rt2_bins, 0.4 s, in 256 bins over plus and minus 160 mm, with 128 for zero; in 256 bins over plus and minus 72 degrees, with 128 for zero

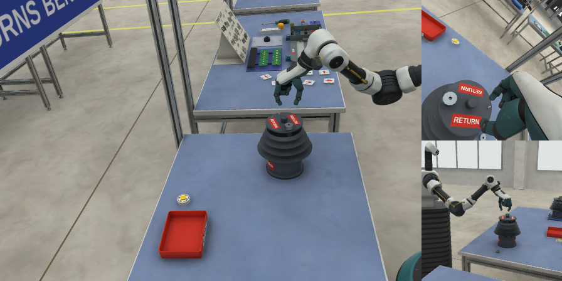R 523 -526 270, 1 0 -100, 79 -61 1, 22, tips 15 21 124, 15 73 125, 6 43 74, -10 40 66, -22 39 60. Base. Camera 1222 419 923, -32 -77 -56, -88 46 -12

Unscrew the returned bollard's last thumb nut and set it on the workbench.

0 152 162 120 128 128 115 196 128 128 128 128 128 128 128 128 128 128 128 128 128 128 128 128 128 128
